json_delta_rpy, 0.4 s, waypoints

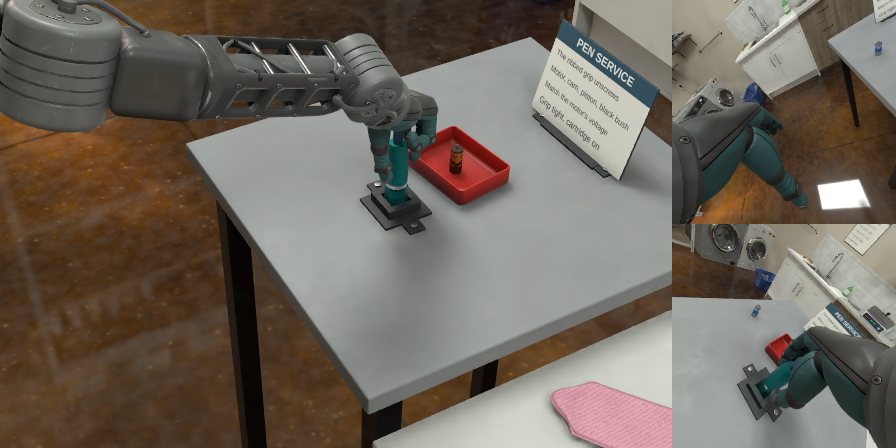R 438 -592 80, 4 0 -100, 98 22 4, 38, tips 15 20 124, 24 73 125, 6 73 125, -10 40 66. L 381 -77 137, 0 0 -100, -100 0 0, 96, tips 15 12 123, 21 -106 124, 4 -106 125, -13 -107 122. Camera -370 -1308 916, 53 54 -66, 71 -70 -1

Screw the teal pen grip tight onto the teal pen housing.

{"right": {"position": {"x": 1.8, "y": 0.1, "z": 0.2}, "rotation": {"roll": 0.4, "pitch": -0.3, "yaw": 32.0}, "thumb": {"thumb_x": 0.1, "thumb_y": 0.1, "thumb_z": 0.0}, "index": {"index_x": 0.0, "index_y": 0.3, "index_z": 0.0}, "middle": {"middle_x": -0.2, "middle_y": 0.6, "middle_z": 0.0}, "ring": {"ring_x": 0.0, "ring_y": 0.0, "ring_z": 0.1}}}
